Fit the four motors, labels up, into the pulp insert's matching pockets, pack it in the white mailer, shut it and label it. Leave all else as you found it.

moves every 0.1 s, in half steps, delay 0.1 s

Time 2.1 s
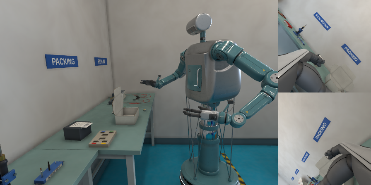C511 R520549622496484401401490505096t515488623i521606624m504606625e607539695 L577575481447489584584504554096t515512623i521394624m504394625e677542469

hold
Lm500502500
Li498500500m500519499
Li496500500m500544485
Li495500500m501555462
Lm502540456
Li498500500
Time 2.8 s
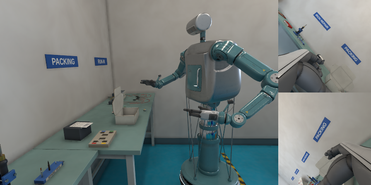C511 R520549622496484401401490505096t515488623i521606624m504606625e607539695 L577575481447489584584504554076t515512623i517395624m505448599e677542469

hold
Lm501501494
Li500501500m500500495
R492500501509500501500 L484508499498494496500t500494501i500506501
R476502503523502502500 L459518496497484490500t500489501i499511501
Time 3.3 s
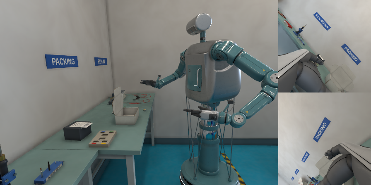C511 R519549622496487401401490505096t515488623i521606624m504606625e606538696 L576576481446490583584504555069t515511623i516397624m506456575e677542470

R467502494532502503500 L440526492494476484500t500488501i499514498
R466502479535502502500 L431532491489472480500t500489499i500514492
R467502470538502502500 L430534492485472480500t500489493i501513485
R467502467538504502500 L434534493482472480500t500487485i501511486
R466502471537504504500 L439532496479476478500t500490484i501510491
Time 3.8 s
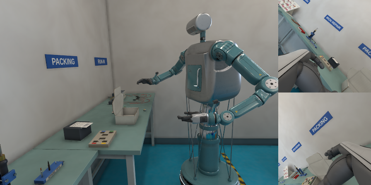C511 R510551617494519402401487503096t515488623i521606624m504606625e596529699 L558585478427508568568498573036t516490618i516421611m506456574e672551475

R464502478537504504500 L446532501476480476500t501491489i501508497
R463504496539504503500 L452532506474484474500t501491495i500502499
R467504516538504502500 L458532512475490473500t500497498i500503499
R476502524532504503500 L468524514476496476500t500496499
R486500524525502503500 L479518512481500482500i500502500
